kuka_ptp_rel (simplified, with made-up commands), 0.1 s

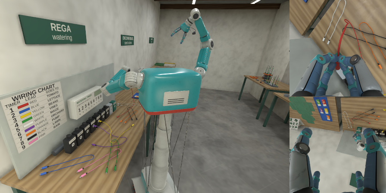R joints 132 64 -42 90 114 -115 -26, 288 -185 816, 57 28 -77, -26 95 16, 126, tips 0 -73 123, 72 0 123, 0 72 123, -72 0 123. L joints 47 41 -28 106 50 -101 108, 527 234 304, 39 -7 -92, -47 -87 -13, 7, tips 0 6 121, 8 0 121, 0 -14 124, -14 0 123. Torso joints 606. Base. Camera -939 491 777, 89 -29 -36, -29 -96 5

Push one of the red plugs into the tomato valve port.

R: PTP_REL {A1 -0.09, A2 0.07, A3 0.01, A4 0.03, A5 -0.01, A6 0.03, A7 -0.06}
L: PTP_REL {A1 -1.05, A2 3.09, A3 -0.85, A4 3.66, A5 1.97, A6 0.94, A7 2.41}
L: GRIP(0.0)
